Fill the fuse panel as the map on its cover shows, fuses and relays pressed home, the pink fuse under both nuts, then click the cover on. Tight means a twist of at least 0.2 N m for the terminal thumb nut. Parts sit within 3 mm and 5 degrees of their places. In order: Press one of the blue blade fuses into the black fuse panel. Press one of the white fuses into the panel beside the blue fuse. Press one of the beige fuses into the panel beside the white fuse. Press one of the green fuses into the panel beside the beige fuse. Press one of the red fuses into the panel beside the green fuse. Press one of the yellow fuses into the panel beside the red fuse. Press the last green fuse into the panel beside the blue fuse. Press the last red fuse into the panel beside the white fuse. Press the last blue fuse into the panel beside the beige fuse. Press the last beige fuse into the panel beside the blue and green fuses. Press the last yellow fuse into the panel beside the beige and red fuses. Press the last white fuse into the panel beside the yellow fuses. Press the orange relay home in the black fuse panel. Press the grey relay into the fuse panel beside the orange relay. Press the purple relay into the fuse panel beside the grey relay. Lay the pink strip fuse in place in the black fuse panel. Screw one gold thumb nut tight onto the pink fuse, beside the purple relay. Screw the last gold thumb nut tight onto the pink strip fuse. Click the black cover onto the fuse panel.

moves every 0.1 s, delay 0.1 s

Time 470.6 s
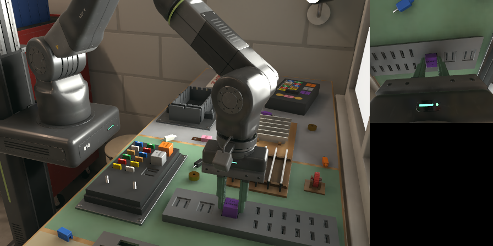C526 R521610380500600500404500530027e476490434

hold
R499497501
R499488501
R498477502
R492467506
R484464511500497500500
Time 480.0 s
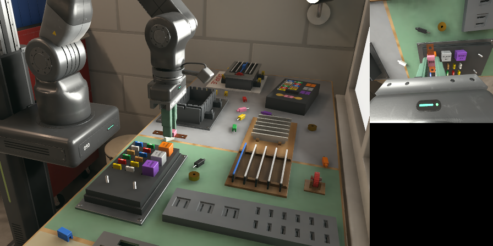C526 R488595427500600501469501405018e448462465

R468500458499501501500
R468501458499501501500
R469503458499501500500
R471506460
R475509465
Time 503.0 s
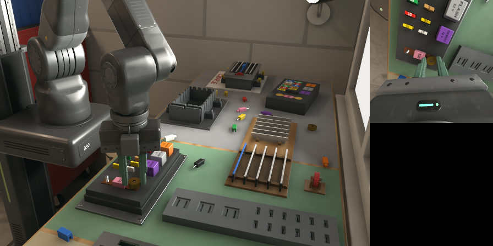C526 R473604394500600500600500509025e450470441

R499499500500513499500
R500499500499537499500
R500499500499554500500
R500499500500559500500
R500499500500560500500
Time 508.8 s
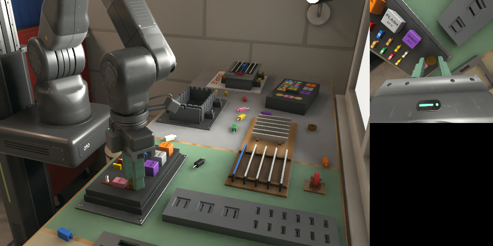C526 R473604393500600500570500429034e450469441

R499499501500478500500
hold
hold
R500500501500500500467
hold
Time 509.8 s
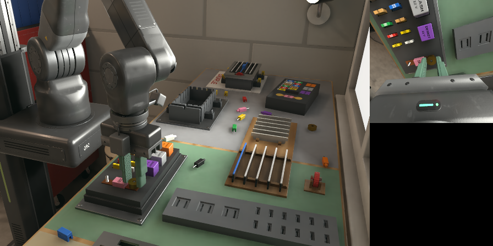C526 R473604393500600500587500451024e450470441

R500499500500556500500
R500499500500558500500
R500499500500558500500
R500499500500558500500
R500499500500558500500
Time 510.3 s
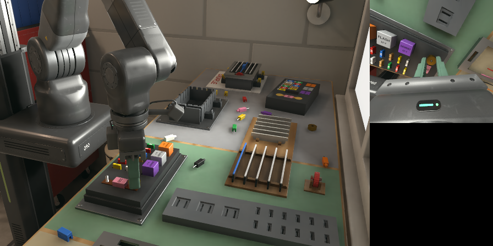C526 R473604393500600500507500400024e450470441

R500499500500558500500
R500499501499559500500
R500499501499559500500
R500499501500558500500
R500499501500558500500
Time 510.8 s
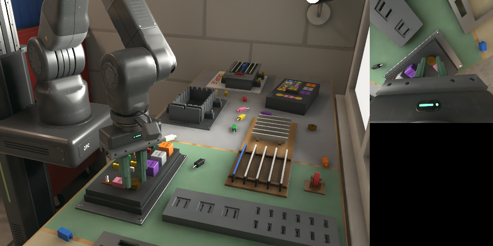C526 R473604393500600500414500448024e450470441

R500499501500558500500
R500499501500558500500
R500499501500558500500
R500499501500558500500
R500499501500559500500
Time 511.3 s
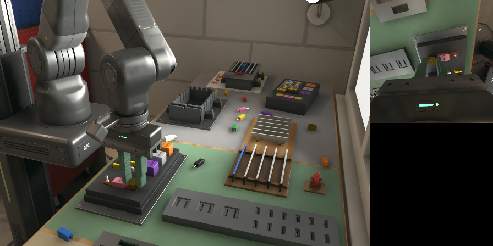C526 R473605393500600500421500561024e450470441

R500499501500559500500
R500499501500558500500
R500499501500558500500
R500499500500558500500
R500499500500554500500
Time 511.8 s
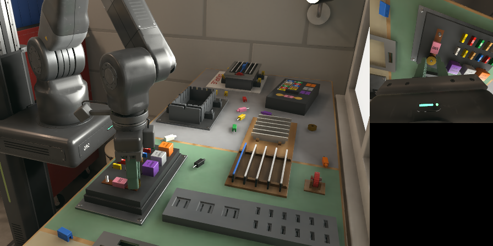C526 R473605393500600500507500600024e450470441

R500499500500534500500
hold
R500499501500502500500
hold
hold
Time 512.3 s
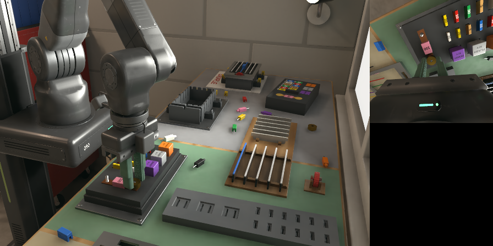C526 R473605393500600500556500583024e450470441

R500499500500500499510
R500499500500500499509
hold
hold
R499500501500496500500
R499499501500475500500
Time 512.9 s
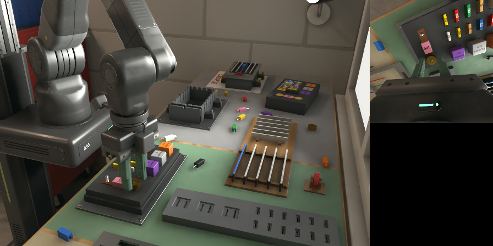C526 R473605393500600500556499583033e450470441

R500499501500453500500
R500499501500442500500
R500499501500440500500
R499499501500440500500
R499499501500441499500
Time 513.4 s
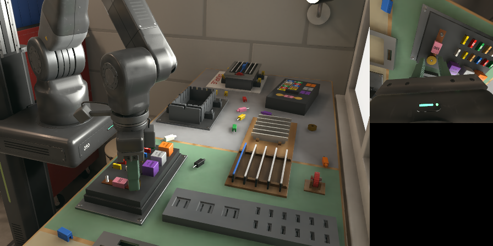C526 R473604393500600501479499598033e450470441

R499500501500441499500
R500500501500440500500
R500499501500440500500
R500499501500441500500
R499499501500441500500
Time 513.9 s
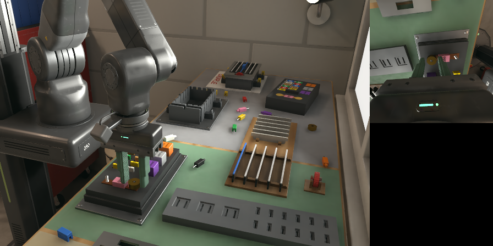C526 R473604393500600501403500523033e450470441

R499500501500440500500
R499499501500440500500
R500499501500440500500
R500499501500441500500
R499500500500441500500
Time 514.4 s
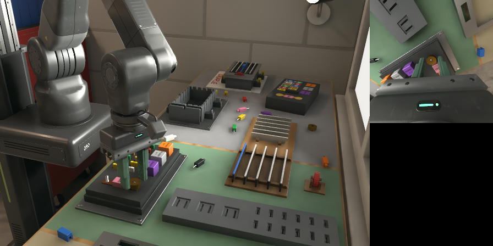C526 R473604393499600500446500416033e450470441

R499500500500440499500
R500499501500440499500
R500499501499441500500
R499499501499441500500
R499499501500440500500
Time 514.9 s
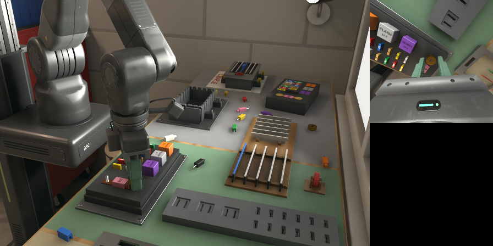C526 R473604393500600500542500409033e450470441

R499499501500440500500
R500500501500440500500
R500500501500441500500
R500499501500441500500
R499499501500444500500
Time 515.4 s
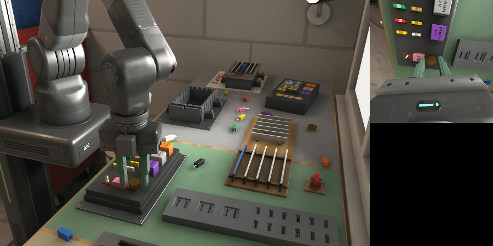C526 R473605393500600500600500498033e450470441

R499499501500465500500
R500499501500488500500
R500499501
hold
R499500501500500499467
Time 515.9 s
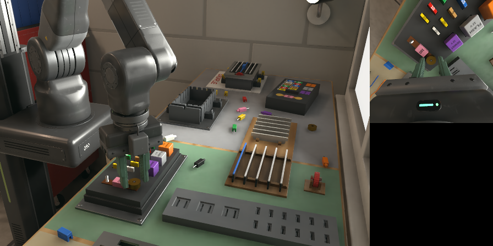C526 R473604393500600500587500550033e450470441

hold
hold
hold
hold
hold
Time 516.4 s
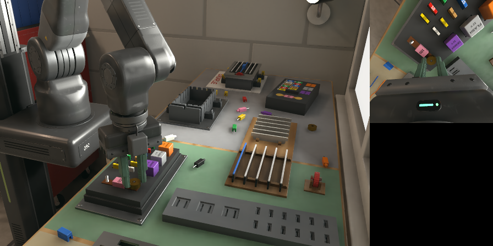C526 R473605393501600500587499550024e450470441

R500499501499504500500
R500499500499524500500
R499499501500545500500
R499499501500554500500
R499499501500556500500
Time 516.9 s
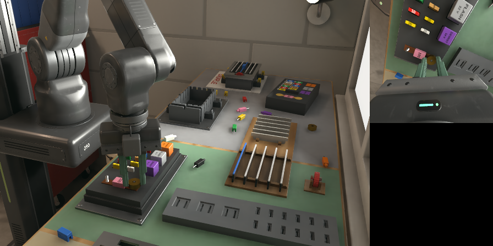C526 R473605393500600500600500507023e450470441

R500499501500556500500
R500499501500556500500
R500499501500557500500
R500499501500557500500
R499499501500557500500
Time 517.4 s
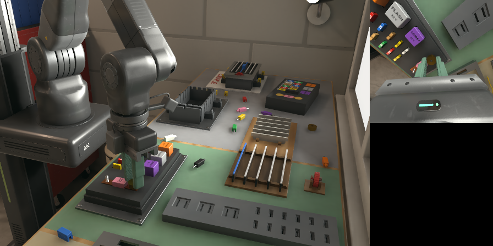C526 R473605393500600500555500416023e450470441

R499499501500556500500
R500499501500556500500
R500499501500557500500
R500499501500557500500
R500499501500556500500
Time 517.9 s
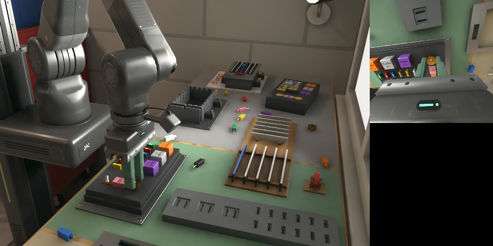C526 R473605393499600500444500417023e450470441

R500499501500556500500
R500499501500557500500
R500499501500557500500
R500499501500556500500
R500499501500556500500
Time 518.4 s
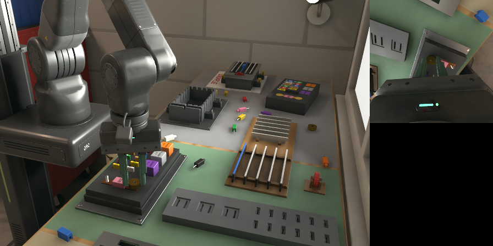C526 R473605393500600501400500508023e450470441

R499499501500554500500
R499499501500541500500
R499499501500526500500
R499499501500519500500
R500499501500518500500
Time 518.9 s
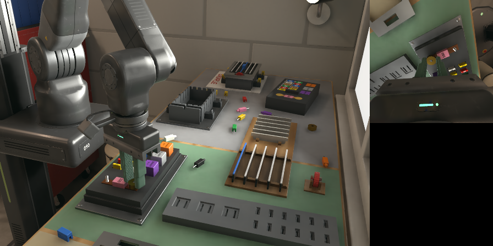C526 R473605393500600501426500567023e450470441

R500499501500518500500
R499499501500518500500
R499499501500517500500
R499499501500517500500
R499499501500518500500
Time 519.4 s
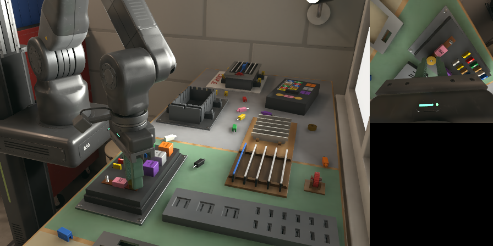C526 R473605393500600501455500589023e450470441

R499499501500518500500
R500499501500518500500
R500499501500518500500
R500499501500514500500
R499499501500509500500
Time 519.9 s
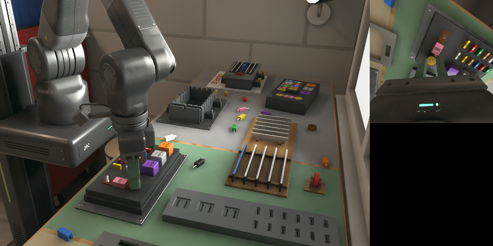C526 R473605393501600500483500599023e450470441

R500499501500498500500
hold
hold
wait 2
R499499501500502500500
R499499501499505500500
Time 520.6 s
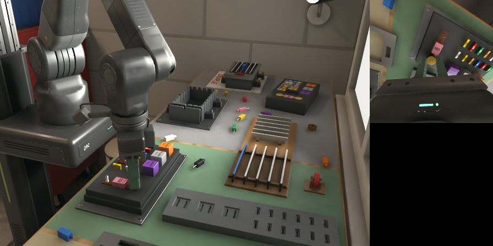C526 R473605393501600501482500598023e450470441

R499499501499507501500
R499499501500507501500
R500499501500505500500
hold
hold
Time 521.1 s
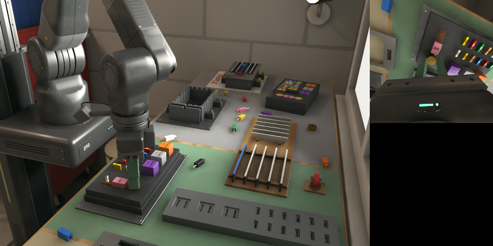C526 R473605393500600500489500599023e450470441

R499499501500502500511
hold
hold
hold
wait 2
R500494501
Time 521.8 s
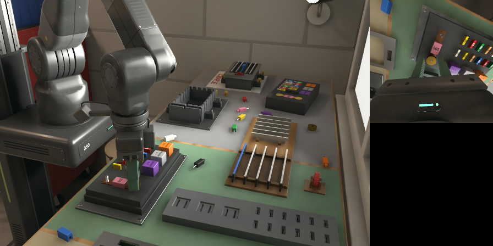C526 R473605393500600500490500600034e450470441

R500484501
R508478506500497500500
R521479516500492500503
R533485525500481500500
R539491529500465500500
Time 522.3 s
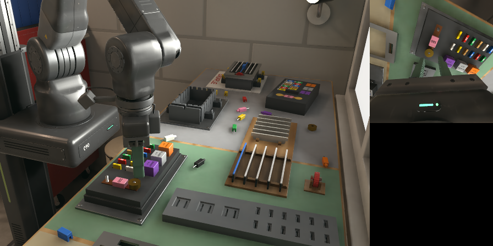C526 R477597396500600500485500599034e448466447

R544496532500456499500
R548498535500455499500
R551499538500457500500
R552500539500458500500
R552500538501458500500
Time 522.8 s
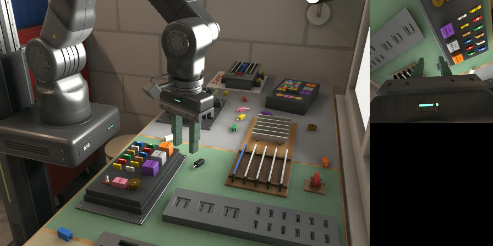C526 R502595414500600499422500562037e457467457

R552499537501458499500
R552500537501458499500
R551500538500458500500
R552500538500459499500
R551499538501459499500
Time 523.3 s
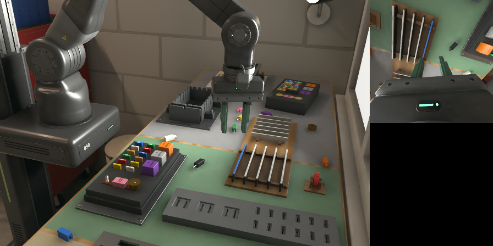C526 R531595435499600500401499487037e471473467

R551499537501458500500
R551500537500458500500
R551500537500458499500
R551499537501458499500
R550499536501457500500
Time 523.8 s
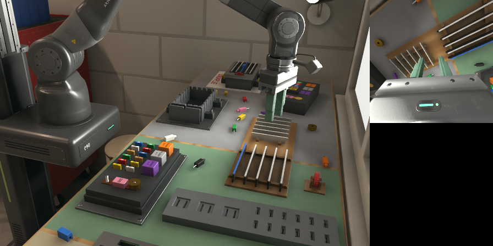C526 R559595455500600500440499420037e485484477

R549501535500456500500
R544503532500456499500
R538506528501457499500
R532513523501468499500
R527524520500485499500
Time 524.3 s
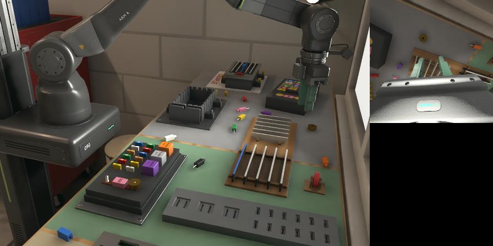C526 R585596473499600500517500401037e500502486

R519528513
R508524506
R501514501
R499505499
hold
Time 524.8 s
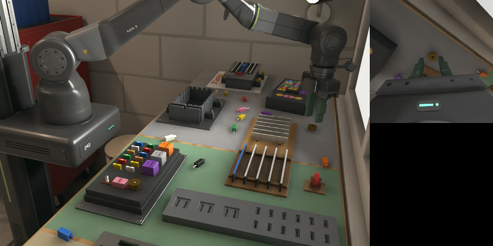C526 R593608480500600500530500405037e508515489

hold
hold
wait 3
R498498499
hold
R499499499
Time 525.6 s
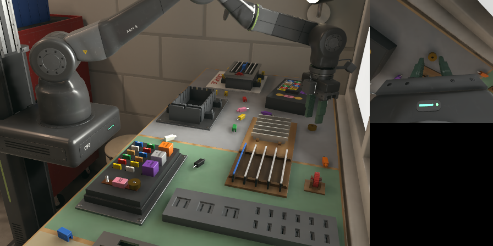C526 R593609479500600500530500405037e508515489

hold
R499500499
R499505499
R499510498500501500500
R499512498
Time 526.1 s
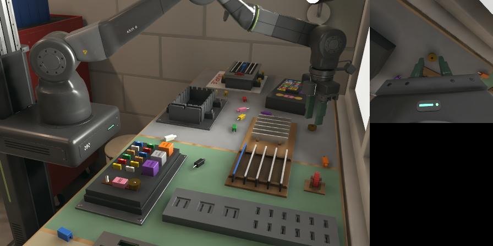C526 R593611479500600500529500404037e508516489

R499509498
R499505499
R499502499500500500463
hold
hold
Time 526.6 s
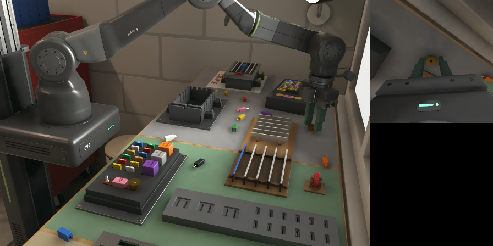C526 R593615479500600500529500404036e509518489

hold
R499497500
R499488500
R497476499
R490464494
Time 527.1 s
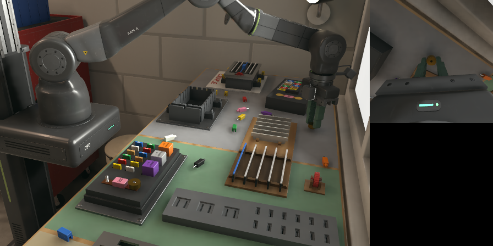C526 R593611479500600500529500404024e509517489

R479458488500499500500
R464465479500491500500
R452477472500482500500
R446488468500478500500
R444495467500478501500
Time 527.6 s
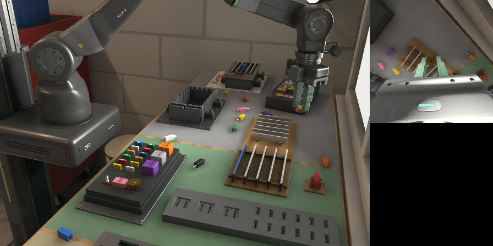C526 R576595469501600500546500411024e497496484

R443499466500479501500
R443499467500480501500
R444498467500481500500
R444499467500481500500
R444499467500480500500
